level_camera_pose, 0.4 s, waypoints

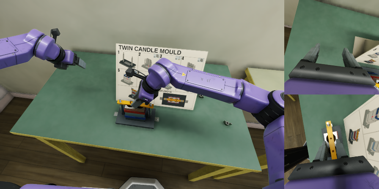R -28 498 333, -45 89 7, 15 0 99, 30. L -316 439 502, 6 85 52, 99 0 -12, 74. Base. Camera 1494, 0 80 60, 100 0 0
R493625333455589507515500599030 L421610375506585552599500488074 B500500500

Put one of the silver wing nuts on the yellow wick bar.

R510615332462592508520500598043
